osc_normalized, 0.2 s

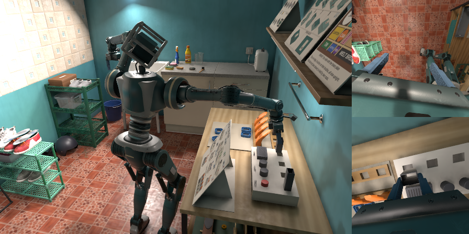R 224 -751 162, 6 -22 -97, -97 -26 0, 39. L 314 474 412, 0 0 -100, 0 -100 0, 110. Base. Camera -1070 -838 870, 79 45 -43, 49 -87 -3

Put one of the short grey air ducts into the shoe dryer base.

[-0.239, -0.061, -0.001, 0.000, 0.000, 0.000, 0.47, 0.000, 0.000, 0.000, 0.000, 0.000, 0.000, -1.00, 0.000, 0.000, 0.000]
